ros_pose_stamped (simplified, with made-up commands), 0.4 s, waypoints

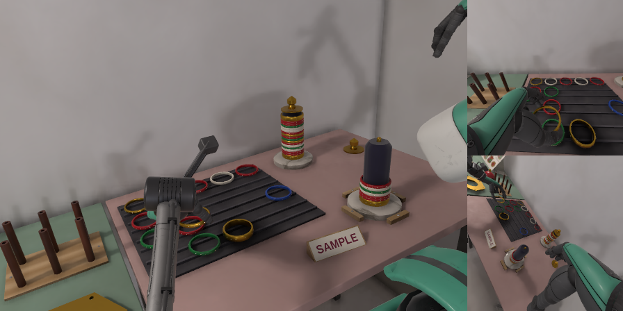R 420 -198 365, 0 -1 -100, 87 50 -1, 96, tips 15 -12 123, 21 106 124, 4 106 125, -13 107 122, -28 104 102. L 568 352 111, 28 -50 -82, -92 -39 -8, 66, tips 18 -12 126, 24 -97 125, 3 -90 126, -10 -40 66, -21 -39 59. Base. Camera -43 504 507, 84 -35 -41, -41 -91 -9
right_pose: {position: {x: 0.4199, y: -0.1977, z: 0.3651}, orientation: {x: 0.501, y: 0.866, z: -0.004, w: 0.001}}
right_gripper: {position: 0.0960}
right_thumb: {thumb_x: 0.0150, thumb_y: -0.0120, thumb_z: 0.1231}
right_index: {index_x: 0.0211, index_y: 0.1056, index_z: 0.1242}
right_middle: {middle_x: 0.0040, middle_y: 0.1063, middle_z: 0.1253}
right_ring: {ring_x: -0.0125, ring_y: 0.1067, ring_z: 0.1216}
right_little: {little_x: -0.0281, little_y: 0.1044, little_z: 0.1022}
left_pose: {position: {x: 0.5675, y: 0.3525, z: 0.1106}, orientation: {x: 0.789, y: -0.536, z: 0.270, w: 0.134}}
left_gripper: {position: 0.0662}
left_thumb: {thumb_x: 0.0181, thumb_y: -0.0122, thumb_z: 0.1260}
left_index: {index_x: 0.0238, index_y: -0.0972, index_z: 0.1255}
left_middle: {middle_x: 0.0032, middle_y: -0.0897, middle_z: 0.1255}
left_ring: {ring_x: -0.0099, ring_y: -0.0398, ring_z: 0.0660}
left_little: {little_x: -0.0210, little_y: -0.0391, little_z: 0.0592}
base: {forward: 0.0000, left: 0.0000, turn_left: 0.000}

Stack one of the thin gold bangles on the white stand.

right_pose: {position: {x: 0.4200, y: -0.1979, z: 0.3651}, orientation: {x: 0.501, y: 0.866, z: -0.004, w: 0.001}}
left_pose: {position: {x: 0.5511, y: 0.2149, z: 0.1704}, orientation: {x: 0.705, y: -0.640, z: 0.250, w: 0.175}}
left_gripper: {position: 0.0514}
left_thumb: {thumb_x: 0.0178, thumb_y: -0.0173, thumb_z: 0.1259}
left_index: {index_x: 0.0240, index_y: -0.0968, index_z: 0.1255}
left_middle: {middle_x: 0.0037, middle_y: -0.0852, middle_z: 0.1252}
left_ring: {ring_x: -0.0102, ring_y: -0.0405, ring_z: 0.0661}
left_little: {little_x: -0.0207, little_y: -0.0391, little_z: 0.0591}
